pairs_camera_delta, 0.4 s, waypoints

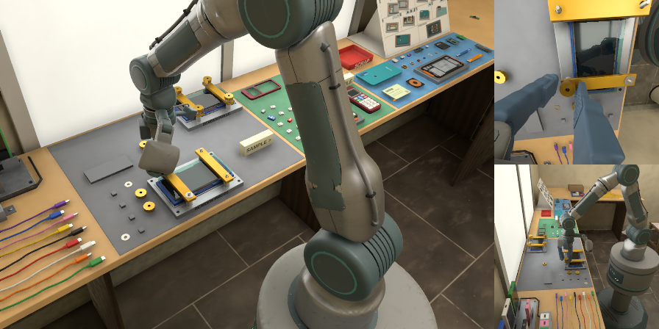R -192 8 1003, -5 77 64, 30 62 -72, 32. Base. Camera 760, 6 -73 -68

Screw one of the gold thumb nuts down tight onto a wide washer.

position x=+11 y=-7 z=+7 rotation rx=+3.4 ry=-40.1 rz=-37.5
